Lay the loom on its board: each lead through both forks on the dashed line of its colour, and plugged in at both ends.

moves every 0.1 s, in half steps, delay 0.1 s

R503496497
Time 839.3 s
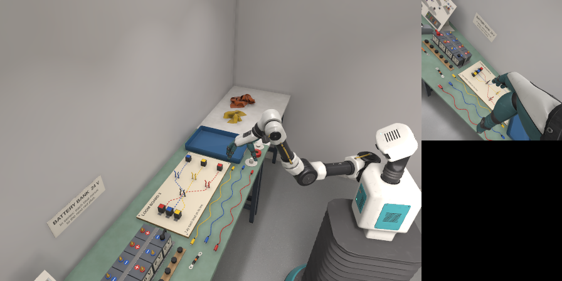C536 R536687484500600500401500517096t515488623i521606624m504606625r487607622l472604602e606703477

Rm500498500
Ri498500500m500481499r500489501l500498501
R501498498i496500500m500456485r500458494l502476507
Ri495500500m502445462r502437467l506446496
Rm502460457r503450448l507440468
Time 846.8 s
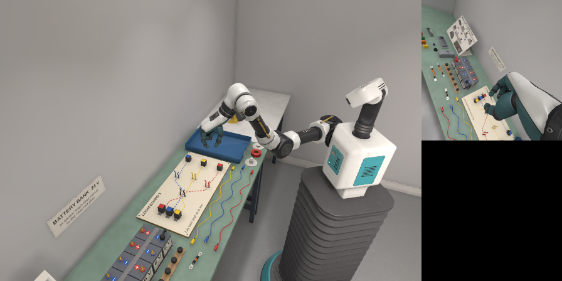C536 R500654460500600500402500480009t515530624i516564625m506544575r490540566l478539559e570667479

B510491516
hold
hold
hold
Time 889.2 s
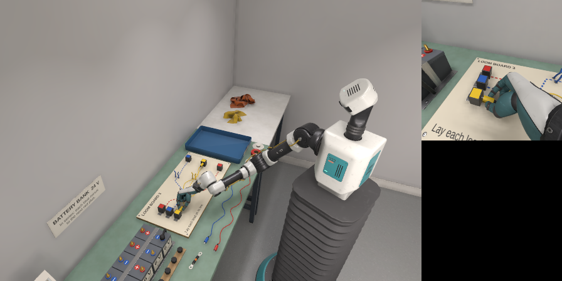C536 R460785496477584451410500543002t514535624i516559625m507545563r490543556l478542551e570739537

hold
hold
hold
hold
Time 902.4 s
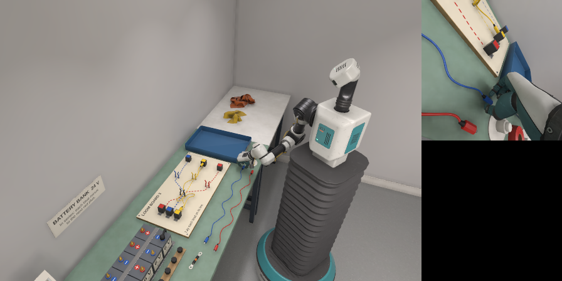C536 R553793587512596527408500540010t515529624i515564625m506543574r490540566l478539560e638746608

hold
hold
hold
Rt501505500i501496500
hold
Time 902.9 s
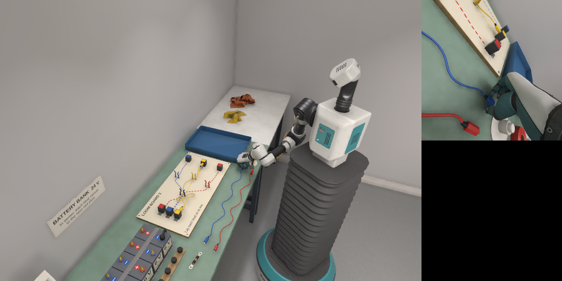C536 R553793587512596527408500539010t514529624i515564625m506543574r490540566l478539560e638746608

R498500496t501505500
Rt500505500i500495500
Rt500505500
Rt501501500i500499500
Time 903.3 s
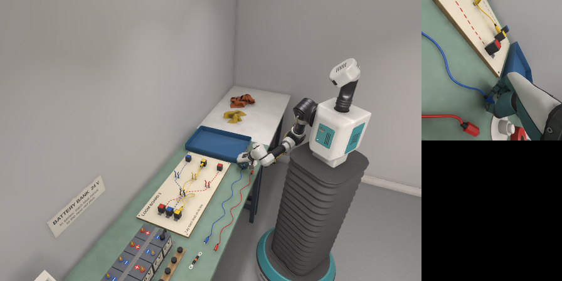C536 R553793587511596527408500539004t514534625i515561626m506543574r490540566l478539560e638746608

Rt501507497i501494497m500500499r500500499l501500499
Rt502513495i502487495m500500497r500500497l501500497
Rt503518494i503484494
Rm500500497r500500497l501500497
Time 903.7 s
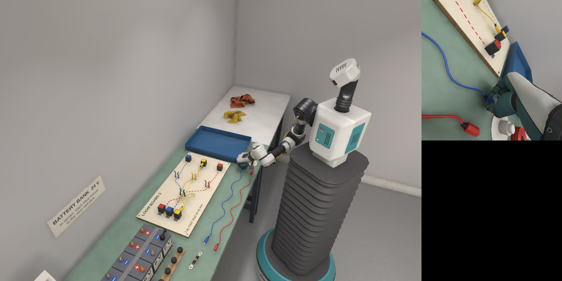C536 R553793587511596527408500539002t514535624i516560625m506543573r490540564l479539558e638746608

Rm500500497r500500497
Rt502516494m500500497l501500498
Rm500500497r500500497l500500498
hold
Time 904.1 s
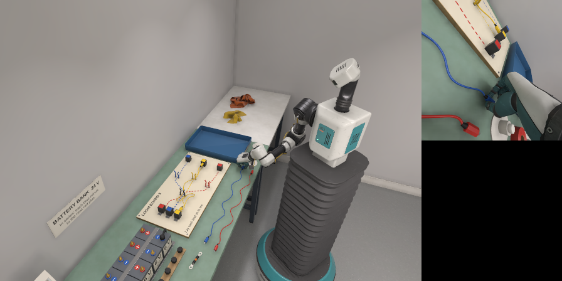C536 R553793587511596527408500539001t515536624i516560625m507544568r490540560l479539554e638746608

Rm500500497r500501497l500500498
hold
R501490497m500500497r500501498l500501498
R501476497
R501464497t502513496i502487496m500501498r500501499l500501499
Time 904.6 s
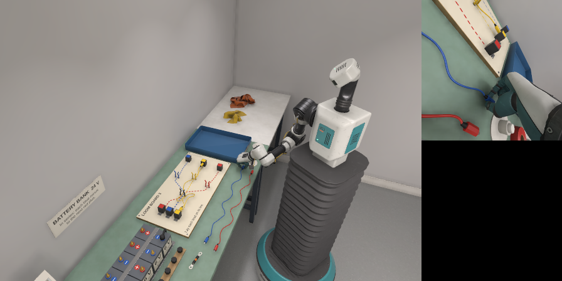C536 R553791587512596527408500540001t515536624i516560625m507544565r490541557l478540552e637746609

R501460497t501507498i500492498m500501498l500501499
R501466497t501506498i500493498r500502499
Rl500501500
hold
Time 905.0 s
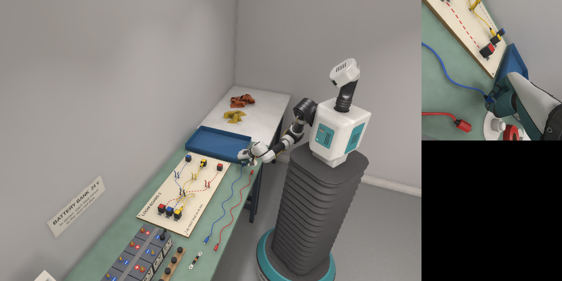C536 R553786587512596527408500540003t515535624i516560625m507545563r490543556l478541551e636745611

Rm500500501
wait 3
R499496498
hold
R499498498
R499498498
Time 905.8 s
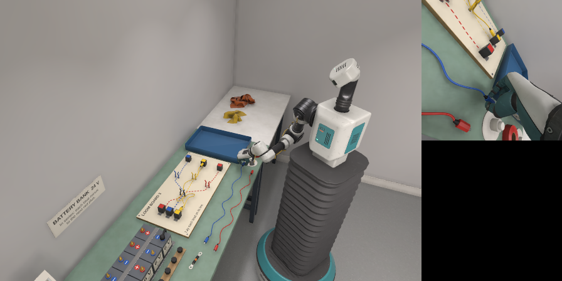C536 R553786587512596527408500540003t515535624i516560625m507545564r490543556l478542551e636744611

hold
hold
R486482489498500501500
R469464479496500502500
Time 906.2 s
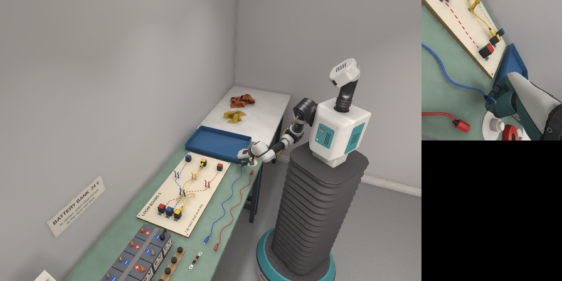C536 R553785587512596527408500540003t515535624i516560625m507545564r490543556l478542551e635744612

R448442466493500503500
R435430456491500504500
R427426447491500504500
R425432439491500504500
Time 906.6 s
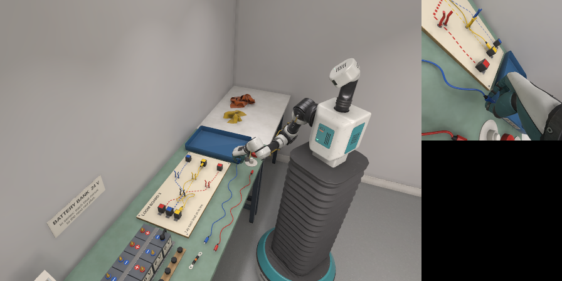C536 R541773580509597521408500540003t515535624i516560625m507545564r490543556l478542551e621747607

R424444431491500504500
R423454424491500504500
R423464418491500504500
R423474413493500503500
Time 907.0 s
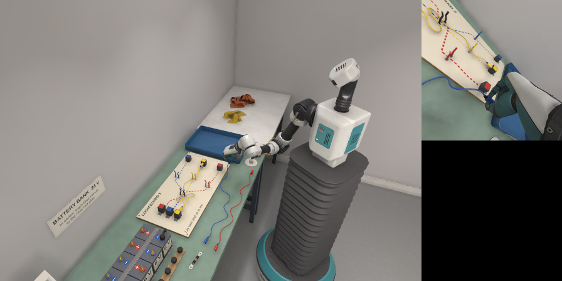C536 R526764566507599515408500540003t515535624i516560625m507545564r490543556l478542551e606752586

R424482411493500505500
R426486410493500505500
R429486411493500505500i501492497
R429486411493500503500t501509498i502490497m500500499
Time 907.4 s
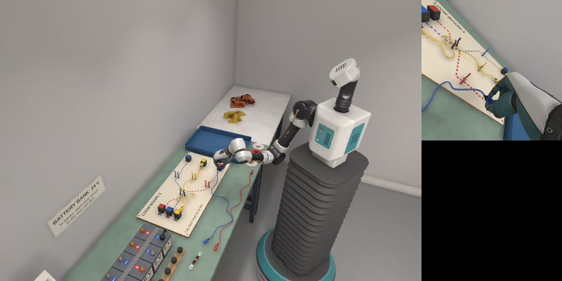C536 R511761548505599511408500540003t515534624i516560625m507545564r490543556l478542551e595751563

R428486414493500505500t501511496i502489496
R424488415495498509500t501513496i502488496
R420492421497498512500t501515495i502487495
R418496427496498517500t502516494i503485494
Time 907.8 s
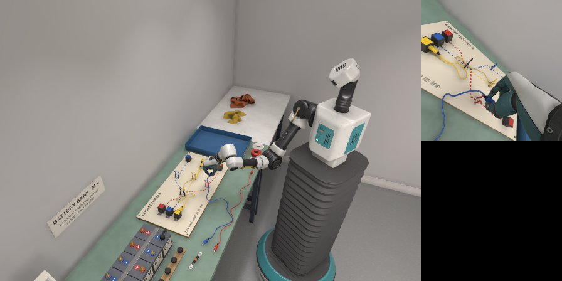C536 R496760532501600508408498539002t514535624i516559625m507545563r490543556l478542551e586744548

R415502435499500522500
R414506442501500528500
R412510449504498533500t502516495
R410514458504498535500
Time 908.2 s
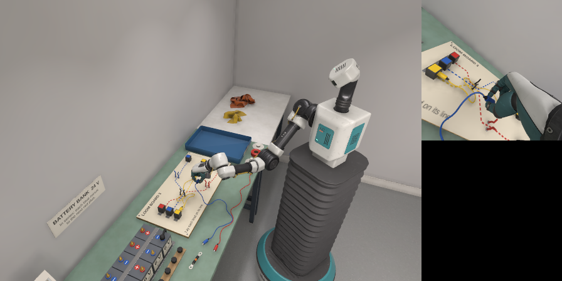C536 R478761520485598509409483538002t514535624i518559625m507545563r490543556l478542551e579736539

R414520468504498535500
R420526480502498530500
R439534505499498518500t504516495i501486495
R458540529496500506500
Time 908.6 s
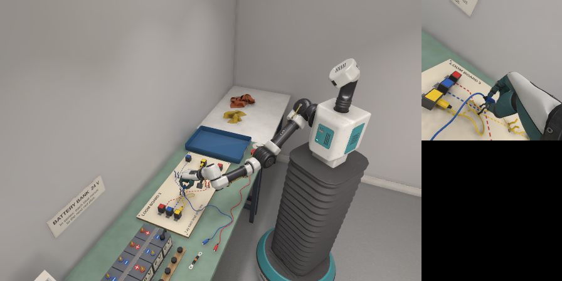C536 R461766516468594510413466537002t514535624i518559625m507545563r490543556l478542551e572727536

R477538543494500496500
R491528539493500494500t504513496i501488496
R500512526496500495500t503512496i500489496
R505504511t503506498i500494498
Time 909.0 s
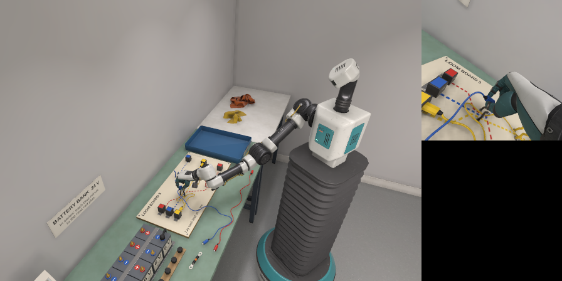C536 R458773523471595507412470538002t515535624i517559625m507545563r490543556l478542551e569726539

Ri500494498
Rt502507498
Rm500500501
hold
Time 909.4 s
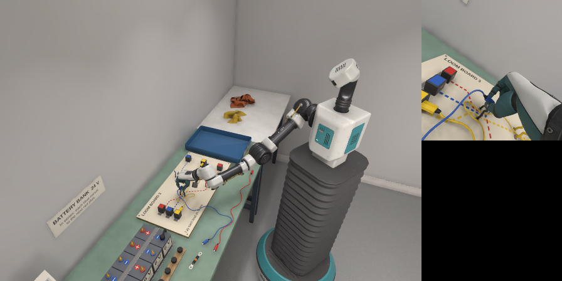C536 R458773523471595507412470538003t516534624i516559625m507545563r490543556l478542551e569726539

hold
R505494502
R506494504
R505494502
Rt500507498
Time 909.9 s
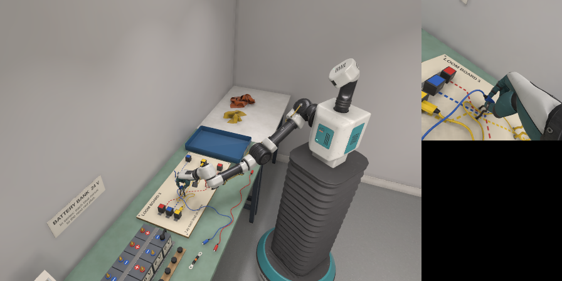C536 R458773523471595507412470538003t516534624i516560625m507545563r490543556l478542551e569727540

hold
hold
R506498513495500489500
R509500525490500478500
